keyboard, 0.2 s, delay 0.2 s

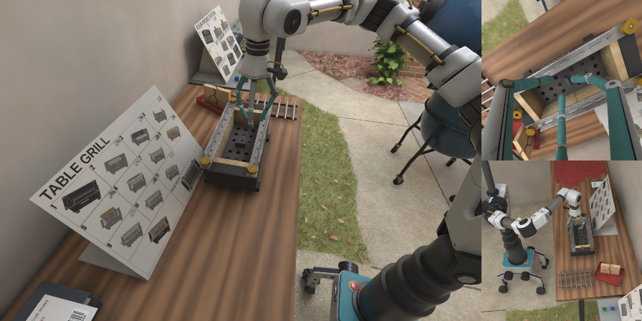R 49 432 622, 1 100 -1, -95 0 -32, 41, tips 0 -27 199, 23 13 199, -23 14 200. Base. Camera 1462, 2 70 71, 100 -3 0

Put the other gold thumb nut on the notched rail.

> d1 f1 w28 q22 x1
